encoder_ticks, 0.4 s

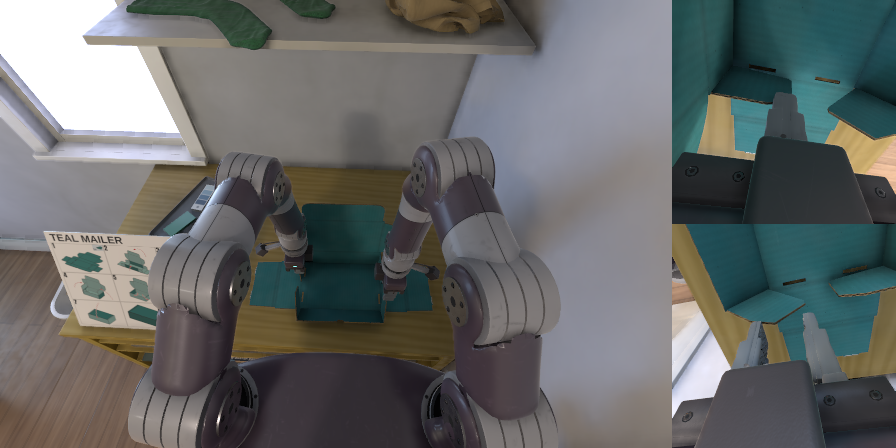R joints -11 40 26 108 1 5 -79, 377 -124 116, 0 0 -100, 100 -1 0, 37. L joints -9 49 31 84 0 16 -80, 448 129 77, 0 0 -100, -100 -1 0, 0. Torso joints 842. Base. Head 2 54. Camera 16 3 898, 59 2 -81, 4 -100 0
1917,2509,2349,3275,2060,2105,1147,37,1948,2606,2400,3003,2044,2227,1135,0,842,0,0,2048,2074,2658

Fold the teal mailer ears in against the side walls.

1923,2576,2328,3192,2058,2143,1138,37,1947,2610,2400,3001,2043,2227,1135,0,841,0,0,2048,2074,2658
